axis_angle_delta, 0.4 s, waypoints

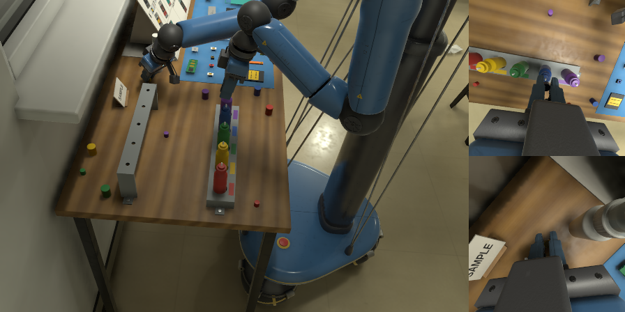R 591 -151 19, 40 -30 -86, -61 -80 0, 13. L 335 82 172, 22 0 -98, 0 -100 0, 13. Base. Camera 336 959 891, -3 -67 -74, -100 -4 8

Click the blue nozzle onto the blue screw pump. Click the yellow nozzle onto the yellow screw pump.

right position: 0.0 0.0 -0.1; gripper: 0.0
left position: 0.0 0.1 -1.8; rotation: 0.73 -0.64 0.23 0.3; gripper: 0.0
base: 0.1 0.0 0.0
